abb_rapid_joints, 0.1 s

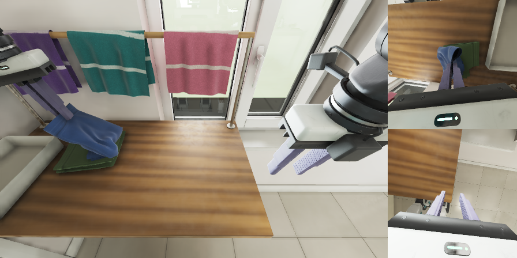R joints 121 57 -93 134 -71 93 -102, 334 -201 193, 17 0 -98, 0 -100 0, 46. L joints 116 59 -102 77 -71 98 -151, 503 384 207, 4 -17 -98, -16 97 -18, 6. Torso joints 272. Base. Head 0 42. Camera 154 0 468, 74 0 -67, 0 -100 0
T_ROB_R: MoveAbsJ [121.1,56.6,-92.6,134.0,-71.2,92.9,-102.3], vmax, fine, tool0;
T_ROB_R: g_MoveTo 46.1;
T_ROB_L: MoveAbsJ [116.0,59.2,-102.0,77.1,-70.7,97.8,-151.4], vmax, fine, tool0;
T_ROB_L: g_MoveTo 6.3;
Set_torso [271.9];
Set_base [0.0,0.0,0.0];
Set_head [0.0,42.0];

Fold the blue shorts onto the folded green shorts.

T_ROB_L: MoveAbsJ [118.2,58.9,-100.5,75.3,-71.2,100.3,-152.8], vmax, fine, tool0;
T_ROB_L: g_MoveTo 6.9;
Set_base [-0.2,0.1,0.0];
Set_head [-0.1,42.0];
